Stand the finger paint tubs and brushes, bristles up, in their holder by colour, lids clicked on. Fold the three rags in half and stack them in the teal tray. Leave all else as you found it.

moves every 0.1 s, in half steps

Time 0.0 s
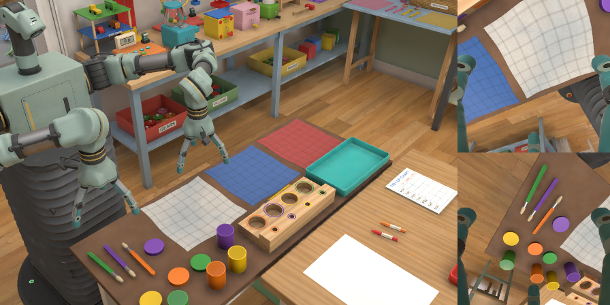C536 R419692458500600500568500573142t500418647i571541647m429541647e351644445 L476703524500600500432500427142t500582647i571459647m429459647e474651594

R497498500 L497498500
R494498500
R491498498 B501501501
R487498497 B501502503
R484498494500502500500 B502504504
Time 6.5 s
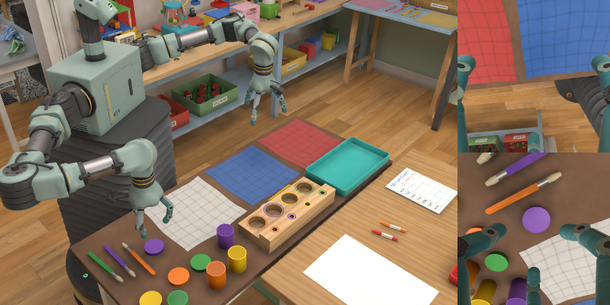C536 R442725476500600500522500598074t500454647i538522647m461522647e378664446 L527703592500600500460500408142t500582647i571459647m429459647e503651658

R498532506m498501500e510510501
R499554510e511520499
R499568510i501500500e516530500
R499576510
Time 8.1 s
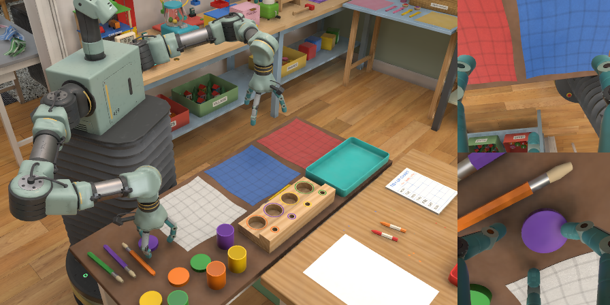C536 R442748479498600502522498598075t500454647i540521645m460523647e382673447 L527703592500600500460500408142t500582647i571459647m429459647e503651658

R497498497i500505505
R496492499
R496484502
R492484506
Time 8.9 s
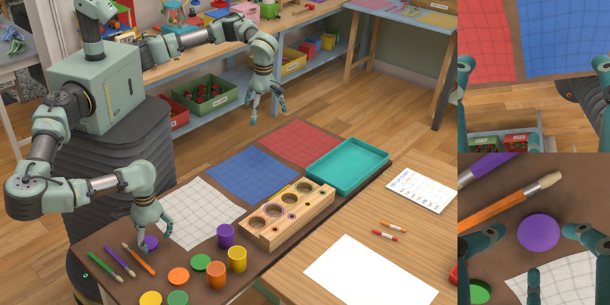C536 R439745481500600500522500598076t500454647i540524648m460523647e379672446 L527703592500600500460500408142t500582647i571459647m429459647e503650658

R480496514i500499499
R487496512
R492498506
hold
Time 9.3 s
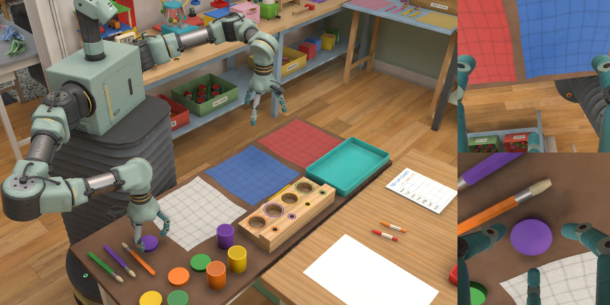C536 R437744482500600500522500598076t500454647i540523647m460523647e378672446 L527703592500600500460500408142t500582647i571459647m429459647e503650658

R499498502
hold
R499498502
R499504502
R499512502
R500518500
R500520500
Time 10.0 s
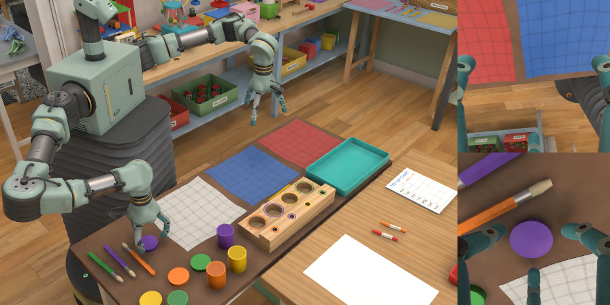C536 R437746482500600500522500598076t500454647i540523647m460523647e378673446 L527703592500600500460500408142t500582647i571459647m429459647e503650658

R498518499
R497516500
R499510502
hold
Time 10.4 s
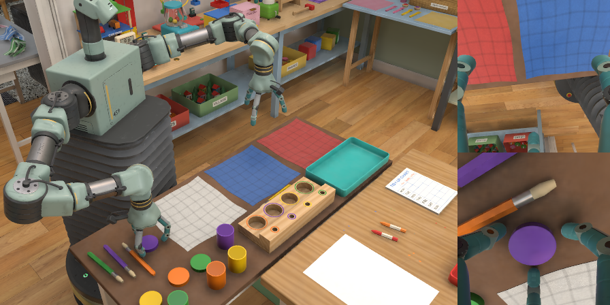C536 R437750482500600500522500598076t500454647i540523647m460523647e378675446 L527703592500600500460500408142t500582647i571459647m429459647e503650658

hold
hold
Rt500509500i492496500m507496500
Rt500512500i489494500m510494500
Rt500513500m510494500
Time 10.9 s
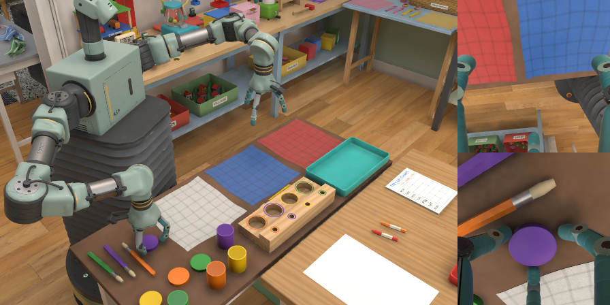C536 R437750482500600500522500598061t500463647i535520647m467519647e378675446 L527703592500600500460500408142t500582647i571459647m429459647e503650658

Rt500506500i490494500m509495500
Ri498499500m501499500
Rt500512496i484491495m514492495
Rt500523491i472484487m527485488
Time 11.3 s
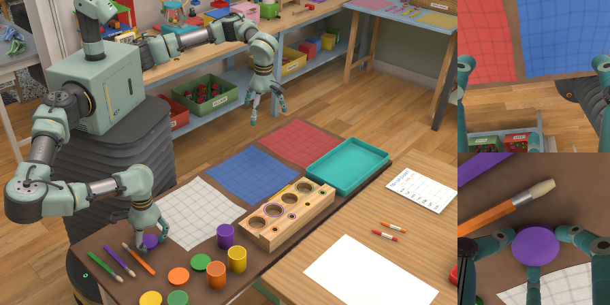C536 R437750482500600500522500598054t500467647i532519647m470517646e378675446 L527703592500600500460500408142t500582647i571459647m429459647e503650658

Rt500527488i466481482m532482483
Rt500524490i469482485m530483485
Rt500523491i470482486m529484486
Rt500522491i471482486
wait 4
R497496503
hold
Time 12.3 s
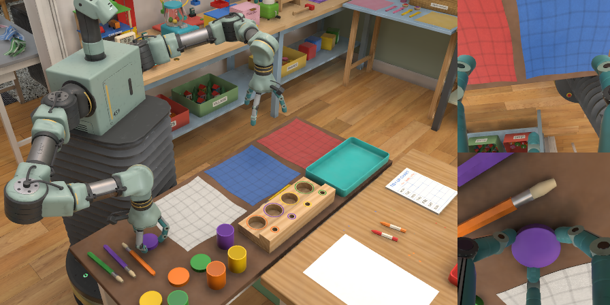C536 R437750482500600500522500598052t500469646i531518646m471517646e378675446 L527703592500600500460500408142t500582647i571459647m429459647e503650658

hold
hold
R499480502m529485486
R499460502
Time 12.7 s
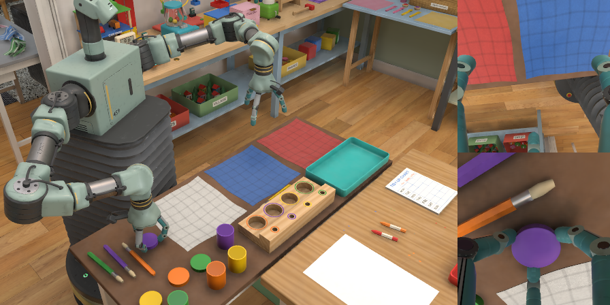C536 R437749482500600500522500598052t500469646i531518646m471517646e378675446 L527703592500600500460500408142t500582647i571459647m429459647e503650658

R499432502e497468497
R502418501e498462499
R513414501e510460501
R531422501e531464504
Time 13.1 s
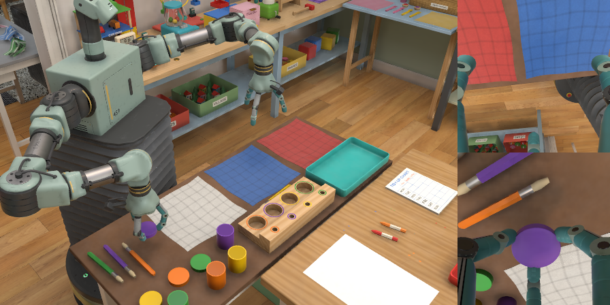C536 R437737482500600500522500598052t500469646i531518646m471517646e377669446 L527703592500600500460500408142t500582647i571459647m429459647e503650658

R557444502
R579464500
R596480499
R603486500
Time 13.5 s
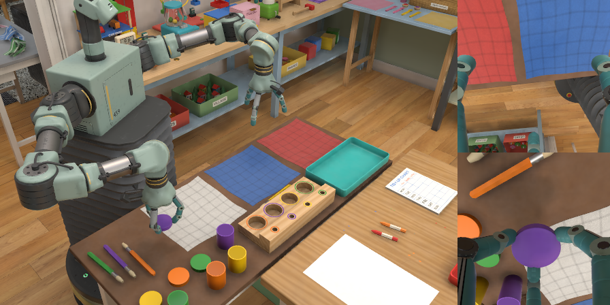C536 R452729482500600500522500598052t500469646i531518646m471517646e388665447 L527703592500600500460500408142t500582647i571459647m429459647e503651658

R606488500
R605488501
R606488500
R605488498
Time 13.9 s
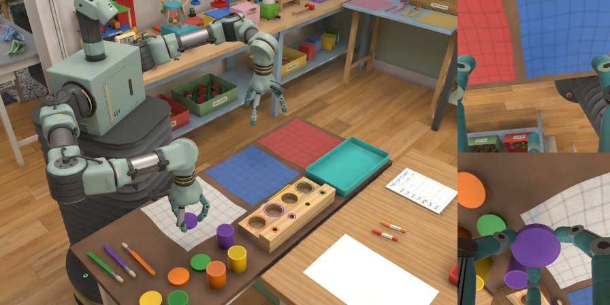C536 R470728481499600500522500598052t500469646i531518646m471517646e404664452 L527703592500600500460500408142t500582647i571459647m429459647e503651658

R602488499
R598488500
R588488500
R577490500
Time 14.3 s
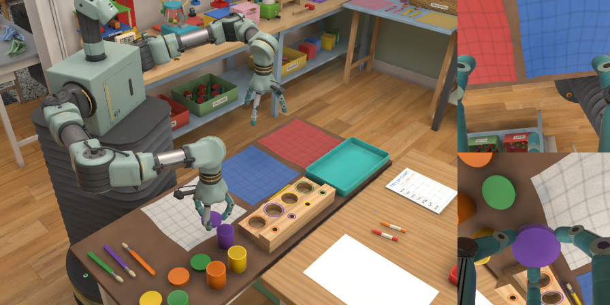C536 R485727481499600500522500598052t500469646i531518646m471517646e418663459 L527703592500600500460500408142t500582647i571459647m429459647e503651658

R559492499
R545494500
R526496501
R510496501
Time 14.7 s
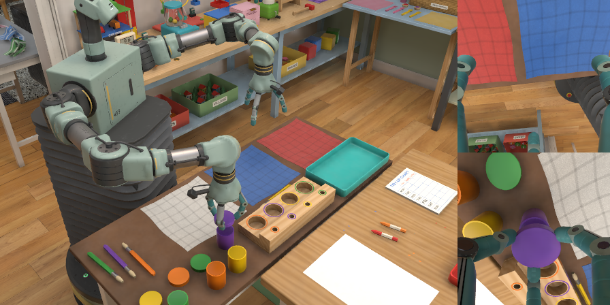C536 R495726481499600500522500598052t500469646i531518646m471517646e426662464 L527703592500600500460500408142t500582647i571459647m429459647e503651658

Rm529486486
hold
hold
R499506502
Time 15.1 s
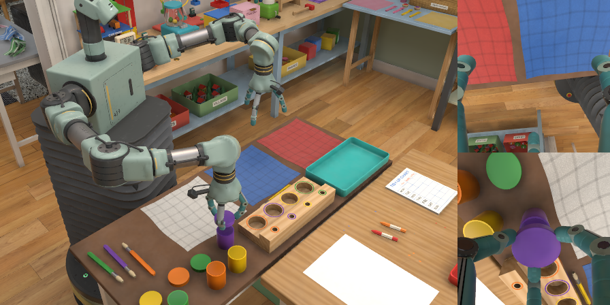C536 R495726481500600500522500598052t500469646i532518646m471517646e426662464 L527703592500600500460500408142t500582647i571459647m429459647e503651658

R499516502
R499524502
R498524499
R498524499
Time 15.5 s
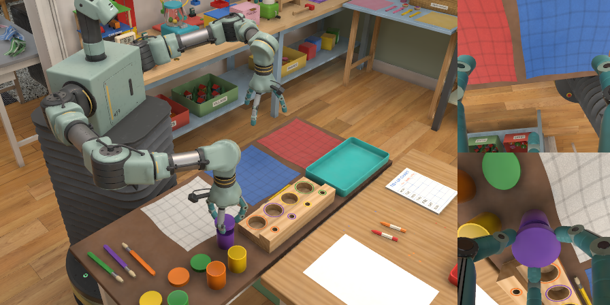C536 R495730481500600500522500598052t500469646i532518646m471517646e426664464 L527703592500600500460500408142t500582647i571459647m429459647e503651658

R498524499i469483486
R497522500
R499518502
R499510502
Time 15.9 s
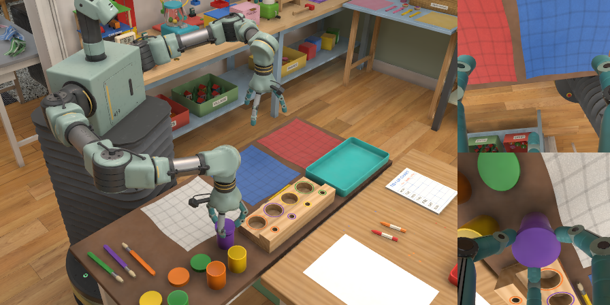C536 R495734481500600500522500598052t500469646i532518646m471517646e426667464 L527703592500600500460500408142t500582647i571459647m429459647e503651658

hold
hold
hold
R497502500
R497504500
